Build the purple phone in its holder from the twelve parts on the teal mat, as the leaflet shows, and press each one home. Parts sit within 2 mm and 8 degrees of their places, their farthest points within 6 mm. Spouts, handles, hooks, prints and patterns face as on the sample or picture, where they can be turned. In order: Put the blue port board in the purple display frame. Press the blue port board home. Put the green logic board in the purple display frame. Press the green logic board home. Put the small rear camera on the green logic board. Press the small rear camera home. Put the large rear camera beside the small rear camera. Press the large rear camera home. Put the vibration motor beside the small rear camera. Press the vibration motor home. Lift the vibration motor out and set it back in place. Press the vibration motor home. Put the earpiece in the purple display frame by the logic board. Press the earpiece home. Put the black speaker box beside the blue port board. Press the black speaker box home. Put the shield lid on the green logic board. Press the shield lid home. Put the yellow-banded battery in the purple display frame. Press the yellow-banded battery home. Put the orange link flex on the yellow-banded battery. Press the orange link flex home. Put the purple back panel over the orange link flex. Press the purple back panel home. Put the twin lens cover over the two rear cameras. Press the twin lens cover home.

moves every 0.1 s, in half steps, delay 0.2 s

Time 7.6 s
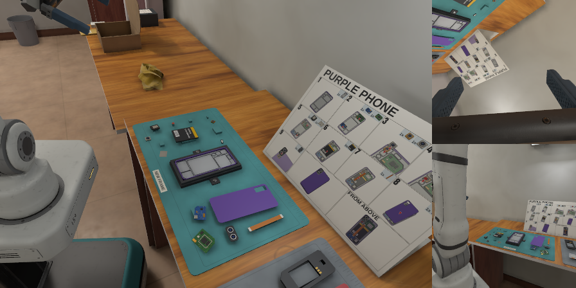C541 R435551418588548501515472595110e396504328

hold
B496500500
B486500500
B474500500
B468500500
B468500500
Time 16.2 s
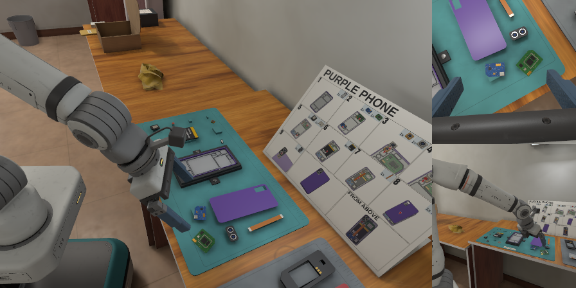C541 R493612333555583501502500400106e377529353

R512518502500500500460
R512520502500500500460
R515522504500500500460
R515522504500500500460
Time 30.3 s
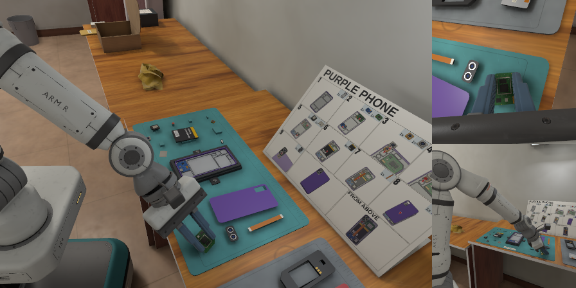C541 R503625318559575471434525429019e393530350

hold
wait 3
R502488500
R502474500
R500462502
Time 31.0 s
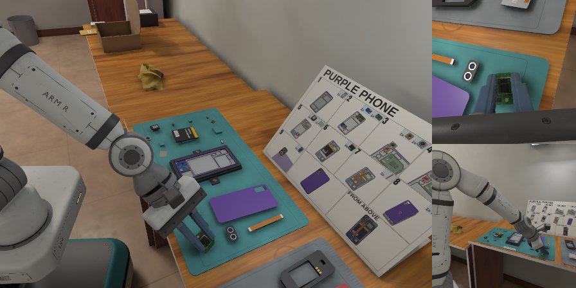C541 R503625318559575471434525429018e393530350

R501460508500502502500
R506472525499504504500
R509488547499508506500
R513496565497512508500
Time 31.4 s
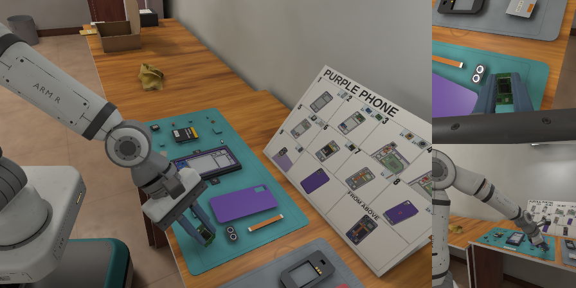C541 R503619319559576471434525430018e390530350

R514500579497514510500
R516500585497516510500
R516500585497516510500
R516502585498516512500
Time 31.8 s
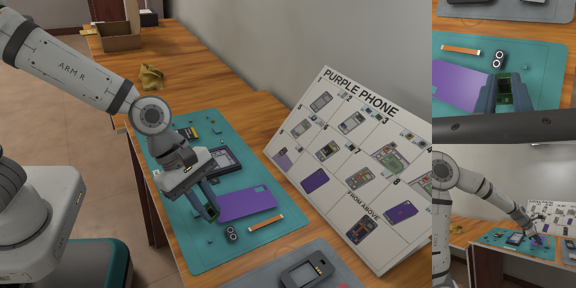C541 R506617332551578465427519435018e393530353

R514502585498516512500
R516502585497516510500
R516500585497514510500
R516502585498514512500
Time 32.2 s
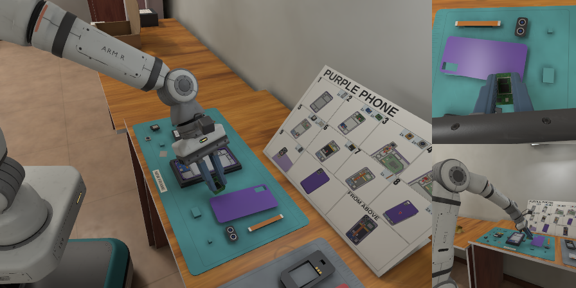C541 R509617350540582458418511444018e403532358

R514504579497514510500
R511508563497512508500
R509514545499508506500
R503516524
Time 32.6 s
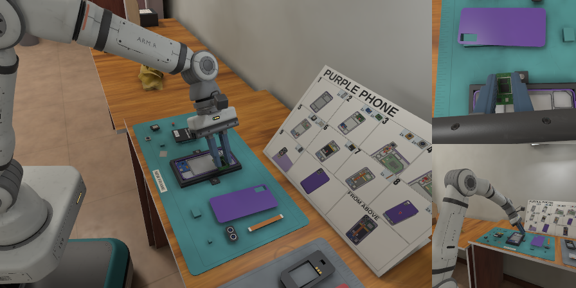C541 R512617368528583452412503454018e414537367

R501516510500502502500
hold
R500504500500500500500
hold
